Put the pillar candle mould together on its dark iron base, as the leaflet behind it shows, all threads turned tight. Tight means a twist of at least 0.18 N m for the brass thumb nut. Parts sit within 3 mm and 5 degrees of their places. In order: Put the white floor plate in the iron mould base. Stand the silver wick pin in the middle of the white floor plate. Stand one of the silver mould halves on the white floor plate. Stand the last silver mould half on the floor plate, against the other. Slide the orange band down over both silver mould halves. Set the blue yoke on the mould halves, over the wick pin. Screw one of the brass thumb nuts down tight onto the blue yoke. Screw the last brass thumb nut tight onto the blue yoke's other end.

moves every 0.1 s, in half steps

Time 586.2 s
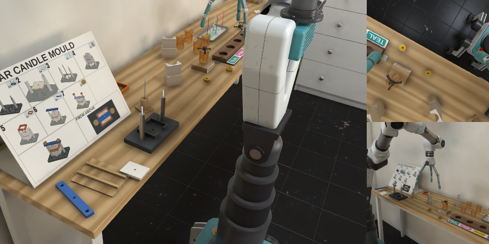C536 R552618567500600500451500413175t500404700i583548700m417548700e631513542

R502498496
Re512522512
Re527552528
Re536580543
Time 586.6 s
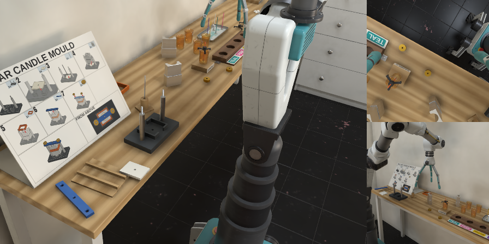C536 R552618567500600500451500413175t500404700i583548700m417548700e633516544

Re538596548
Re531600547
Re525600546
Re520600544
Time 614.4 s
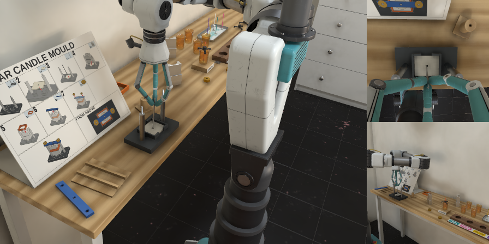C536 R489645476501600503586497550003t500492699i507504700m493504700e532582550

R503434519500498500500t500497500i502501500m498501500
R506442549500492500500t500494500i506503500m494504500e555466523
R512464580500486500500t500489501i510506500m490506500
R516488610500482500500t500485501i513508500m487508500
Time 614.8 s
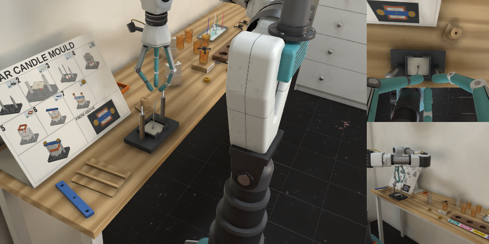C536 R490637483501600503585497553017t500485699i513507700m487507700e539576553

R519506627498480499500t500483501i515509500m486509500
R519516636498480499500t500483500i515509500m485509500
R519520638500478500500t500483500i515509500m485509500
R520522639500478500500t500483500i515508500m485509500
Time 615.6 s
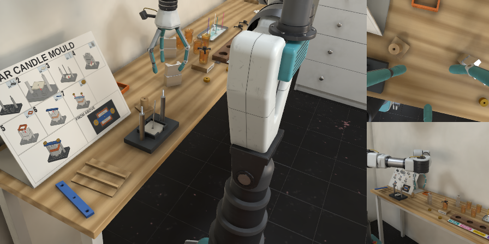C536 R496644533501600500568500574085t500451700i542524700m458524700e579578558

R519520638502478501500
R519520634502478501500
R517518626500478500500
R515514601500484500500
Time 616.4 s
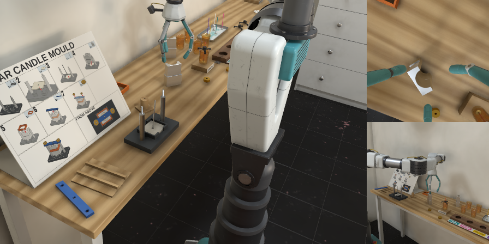C536 R501649563500600500554500584085t500451700i542524700m458524700e589578557

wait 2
R500506496
R500518496
R501534494
R500542496
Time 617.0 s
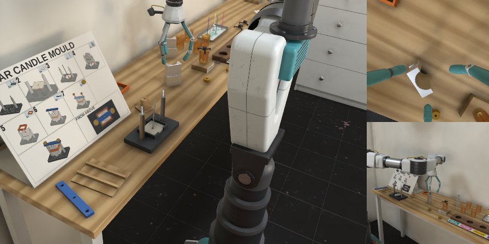C536 R500652563500600500554500584085t500451700i542524700m458524700e589579557

R500538496
R502528496
hold
hold
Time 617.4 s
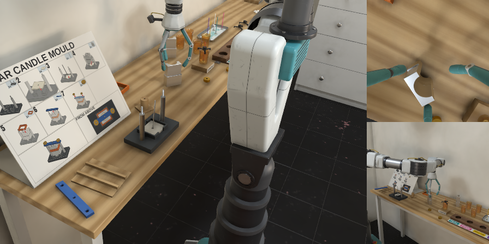C536 R500658562500600500554500584085t500451700i542524700m458524700e589580557

hold
hold
Rt500511500m510495500
hold
hold
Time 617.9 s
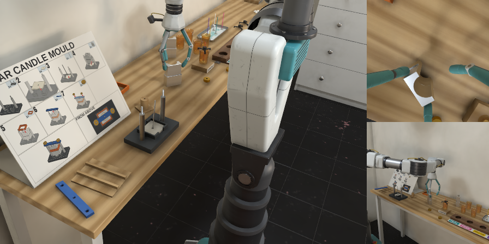C536 R500658562500600500554500584074t500459700i542524700m465521700e589580557

Rt500505499m503498500
Rt500507499m503496500
Rt500509498m505494499
Rt500509499m506492499
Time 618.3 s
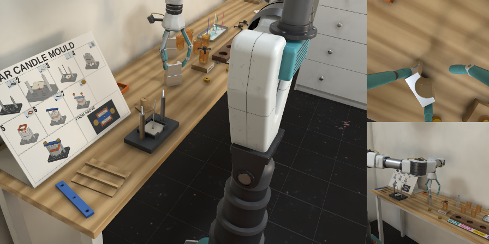C536 R500658562500600500554500584072t500462699i542524700m465521700e589580557

Rt500509498m508490498
Rt500508499m510488498
Rm511486497
hold
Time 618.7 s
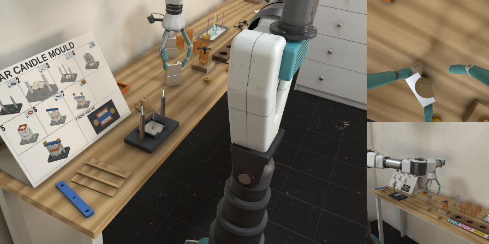C536 R500658562500600500554500584072t500462699i542524700m466521700e589580557

hold
R501490498
R500482496
R500466496
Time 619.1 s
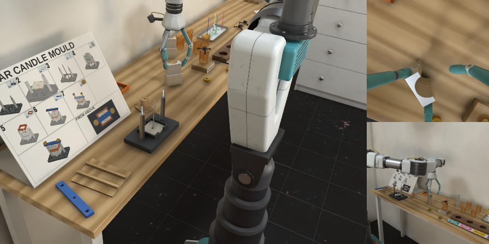C536 R501657563500600500554500584072t500462700i542524700m466520700e589580557

R498452490
R497436479500496500500
R496426461500492500500
R491424439500488500500
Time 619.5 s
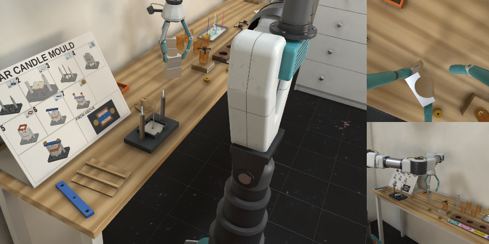C536 R500648560500600500553500585072t500462700i542524700m466520700e589578557

R489426418500484500500e483482503
R485432399500480500500
R484434385500478500500
R481438377500476500500
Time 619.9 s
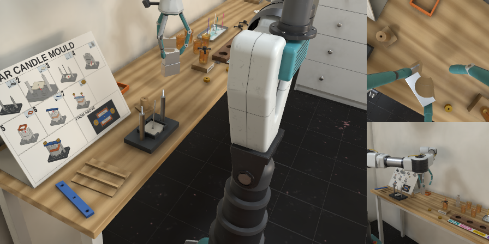C536 R497635542499600501542499591072t500462700i542524700m466520700e585575558

R483438374499476497500
R483440374499474497500
R481440373499476497500e428478503
R481442373500476500500e419480499
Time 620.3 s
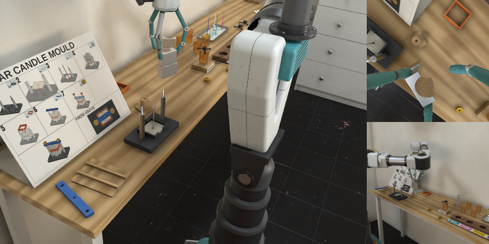C536 R494626521500600501528499596072t500462700i542524700m466520700e573573558

R481440373500476500500e414478496
R482446371498474499500e407480491
R482450371498474499500e403462482
R482456369498474499500e405448477
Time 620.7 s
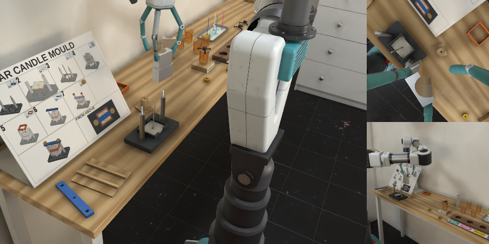C536 R490617500500600501514499599072t500462700i542524700m466520700e556568557

R483466372500474500500e403454471
R484484385501478498500e408468469
R486502401501480498500
R490524425498486499500
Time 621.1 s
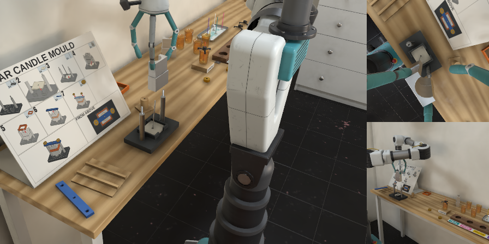C536 R487615481500600502501498600072t500462700i542524700m466520700e538561551

R494544445498490499500
R499566469
R500580485
R501588494
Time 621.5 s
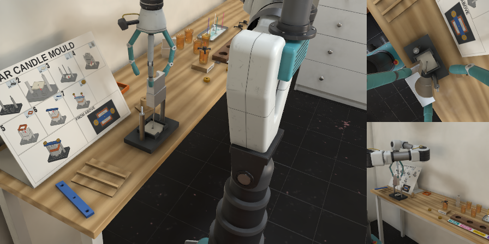C536 R487627476501600501497499600072t500462700i542524700m466520700e532566549

R501588498
R502582496
R502572496
R502560496
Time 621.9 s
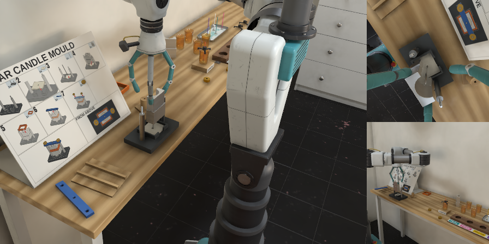C536 R487640476501600501497499600072t500462700i542524700m466520700e533574550

R501546498e511520505
R501530498
R502516496
R502506496
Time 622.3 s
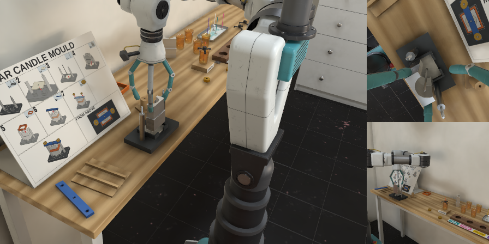C536 R487647476501600501498499600072t500462700i542524700m466520700e533577550

R502502496500498500500
hold
hold
hold
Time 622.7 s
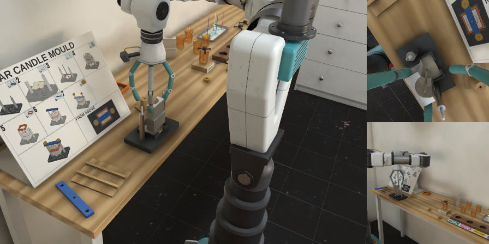C536 R487647476500600501497499600072t500462700i542524700m466520700e533577550

R501498498
R501498498500502500500
R501500498
R503502499499502502500
R503504499
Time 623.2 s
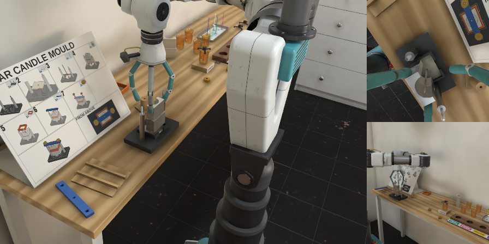C536 R487648476500600501498499600072t500462700i542524700m466520700e534578550

R503506499
R503508499
R501510498
R503510497
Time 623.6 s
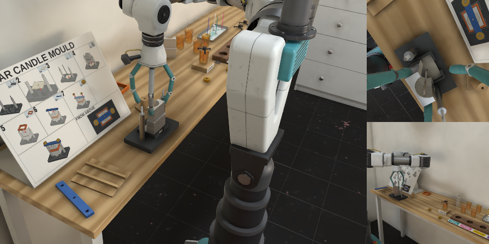C536 R487650477500600501498499600072t500462700i542524700m466520700e535579551

R503508497
hold
R502502496
hold
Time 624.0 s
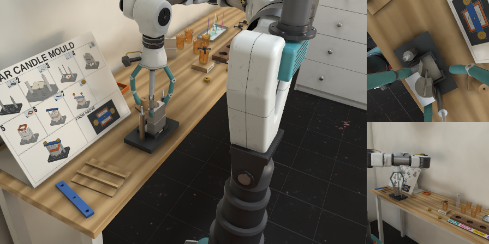C536 R487651477499600501498499600072t500462700i542524700m466520700e535580551

hold
hold
Rt500501500m501499500
R502494496t500501500
R502484496t500499500m499500500
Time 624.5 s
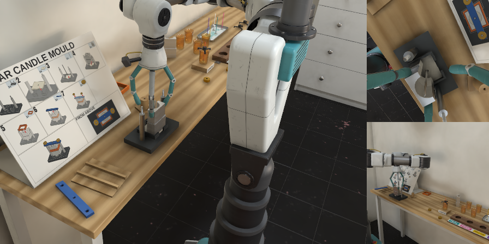C536 R487651477500600501498499600073t500461700i542524700m465521700e535580551

R501470498i501501500m499500500
R500444500500502500500t500498500i502501500m499500500
R500426504500506500500t500498500i503502500m498501500
R502426525500518500500t500493500i506503500m494503500
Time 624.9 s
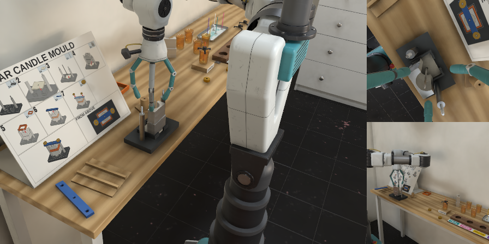C536 R487644477499600500499500600076t500459700i544526700m464522700e535576551

R504440550500530500500t500492500i504502500m493503500
R506466584500550500500i502501500
R507486611500566500500i498499500
R508502627500576500500i497498500e620500530
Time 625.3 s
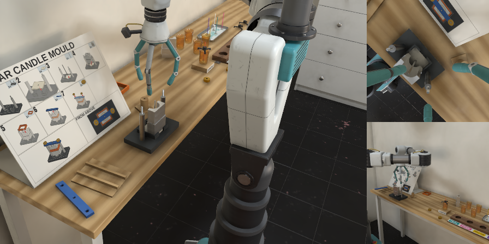C536 R488637489500600500524500597089t500451700i547527700m458525700e547573555

R510508632500580500500i496498500e615498522
R510510634500580500500i497498500
R508510633500580500500
R508510633502580501500
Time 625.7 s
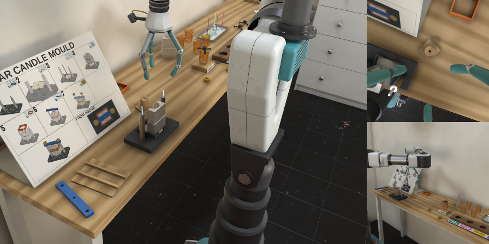C536 R489638509500600499561501580086t500451700i544525700m457525700e565573558

R508510633503580499500
R510510634503580499500
R510510634503580499500
R509510636502580501500
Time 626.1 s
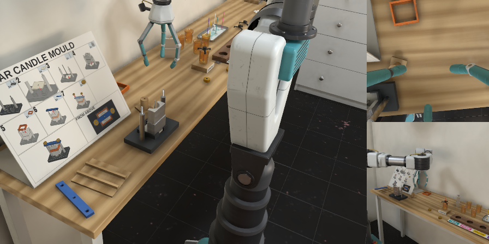C536 R491640532500600500590500543086t500451700i543525700m457525700e576574558

R508510633502580501500
R508510633502580501500
R508510633502580501500
R508510633502580501500e509498500
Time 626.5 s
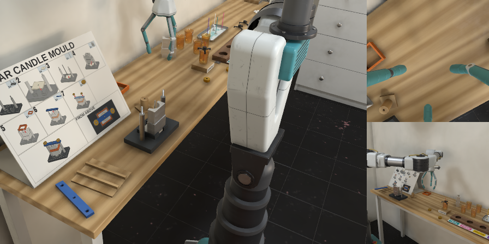C536 R492643556500600499600500497086t500451700i543525700m457525700e581575558

R510508634503580499500
R510508634503580499500
R508508633503580499500
R508510633502580501500
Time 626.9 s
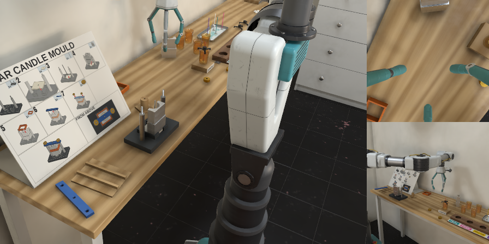C536 R494645582501600499584499446086t500451700i543525700m457525700e579575558

R508510633502580501500
R510510634502580501500
R509508631503580499500
R508508627503578499500
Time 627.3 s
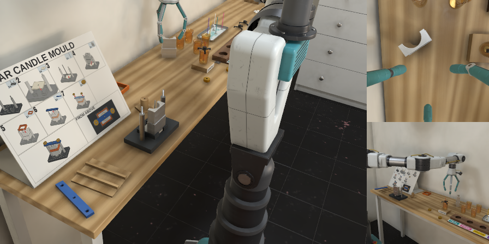C536 R495647605500600499550499414086t500451700i543525700m457525700e571576558

R507508620503572499500
R506506593504558500500
R503502565504540500500
R503498532504522500500
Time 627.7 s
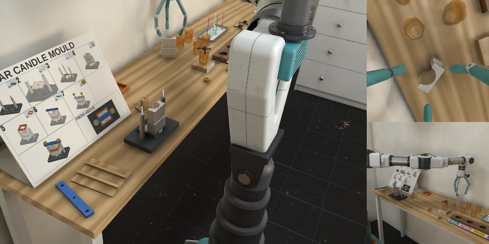C536 R496649623500600499516499401086t500451700i543525700m457525700e557576557

hold
hold
R502496496
hold
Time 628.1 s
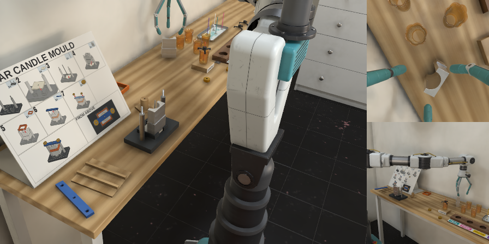C536 R496649626501600500512500401086t500451700i543525700m457525700e555576557

hold
R501506494
R501516494
R501532492
R501540494
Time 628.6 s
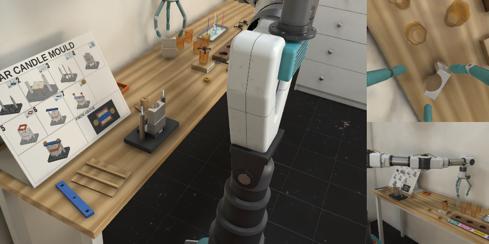C536 R496653625501600500512500401086t500451700i543525700m457525700e555577557

R501536492
R501524494
R501512494
hold
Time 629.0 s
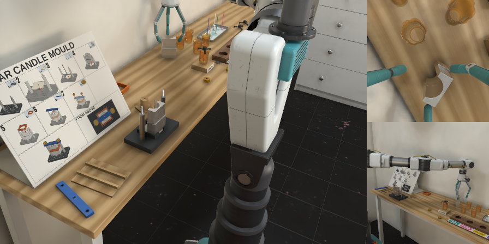C536 R496657625501600500512500401086t500451700i543525700m457525700e555580557

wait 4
R502494495
hold
hold
hold
R502496495i490494500m510494500
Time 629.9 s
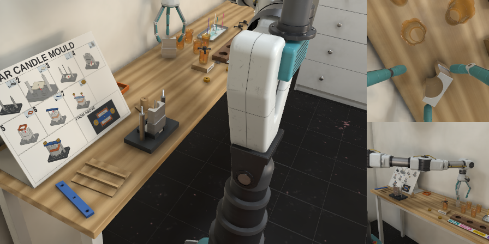C536 R496657625500600500512500401086t500451700i543525700m457525700e555580557

hold
hold
Ri497498500
Ri495498499m505498499
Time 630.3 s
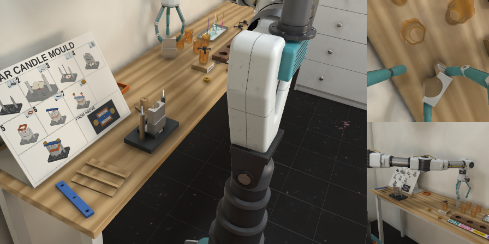C536 R496657625500600500512500401074t500451700i535520700m465520700e556580557

Ri492497499m507497498
Ri490497498m509497498
Ri489497498m510497498
Ri488498498m512498498
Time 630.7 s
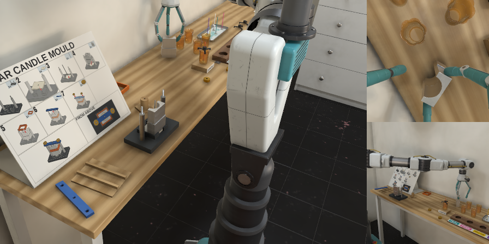C536 R496657625501600500512500401072t500451700i534519699m465518699e556580557

Ri487498498m513499498
hold
hold
R502488495
R501478494
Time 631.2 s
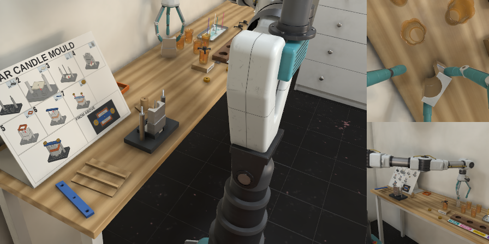C536 R496657625501600500512500401072t500451700i534519699m466519699e556580557

R502464486499492502500
R499454473499484502500
R500444452500466500500
R499442429500448500500
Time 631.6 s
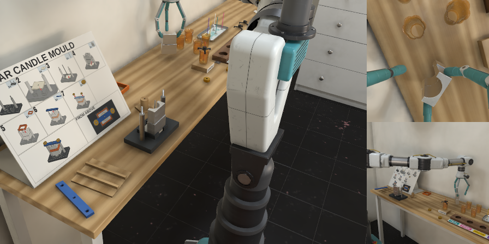C536 R496651622500600500520500402072t500451700i534519699m466519699e560577558

R496444402500426500500
R495452381498410499500e567488502
R493460365498398499500e558488502
R494462359498392499500e550490501
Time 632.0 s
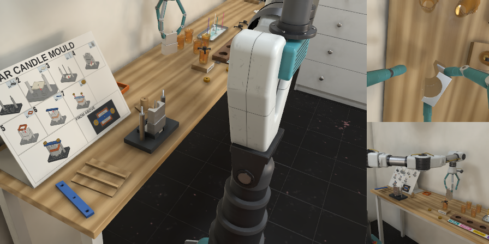C536 R494643601500600501569501428072t500451700i534519699m466519699e573574558

R493464356496390500500e542494499
R494464354496390500500e538496498
R493466356496388500500e522496499
R493466356498388499500e516494498
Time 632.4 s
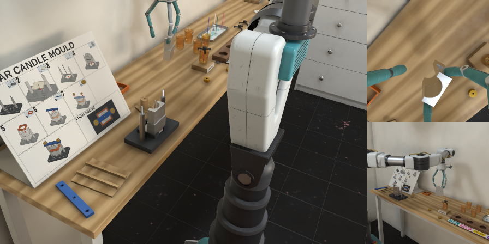C536 R493638580500600500597500477072t500451700i534519699m466519699e580573558

R495466357498388499500
R493464356498390499500
R494466354498390499500
R493466356498390499500
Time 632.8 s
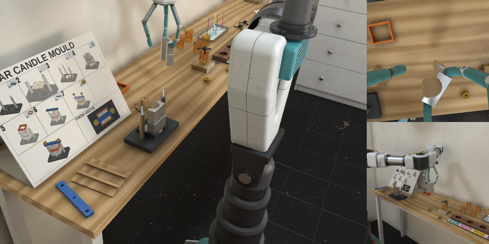C536 R492632553500600500587500549072t500451700i534519699m466519699e580572558

R493466356497388501500
R495464357497388501500e469490501
R493464356497388501500e458488501
R493464356498390499500e441486500
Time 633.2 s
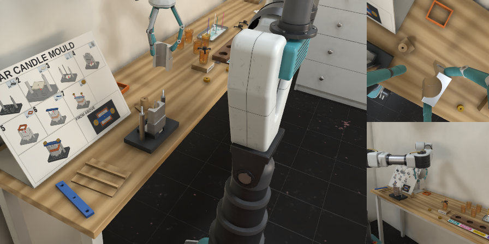C536 R491628532499600500547500589072t500451700i534519699m466519699e574571558

R493466356498390499500e431490497
R495466357498390499500e424488494
R494464359498388499500e416488491
R495466357497390501500e410486486
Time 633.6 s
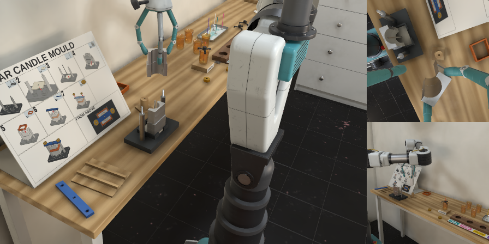C536 R489622508500600499483501599072t500451700i534519699m466519699e560568557

R494470359497392501500e403488480
R493476365499396502500e403486476
R495488381499408502500
R496506402499424502500
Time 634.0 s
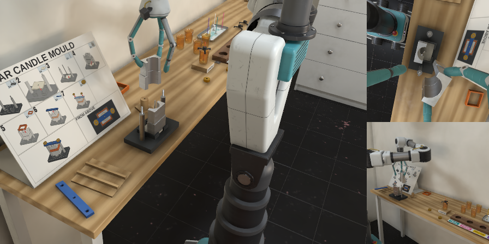C536 R488619484500600499425501566072t500451700i534519699m466519699e542565553

R498534431498448499500
R500558456498466499500
R501576478
R500586489
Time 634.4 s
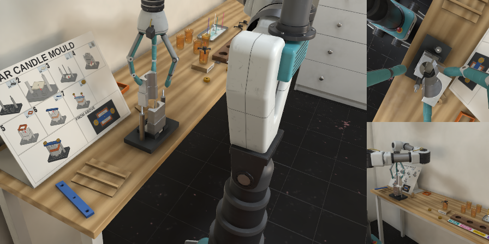C536 R487629476501600498413502550072t500451700i534519699m466519699e534570550

R502584495
R502578496e512538503
R501562498e514528504
R501548498
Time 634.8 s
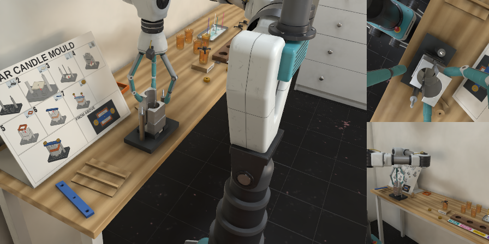C536 R487641476501600498413502550072t500451700i534519699m466519699e535577551

R501532498
R502520496
R500512496
R502508496
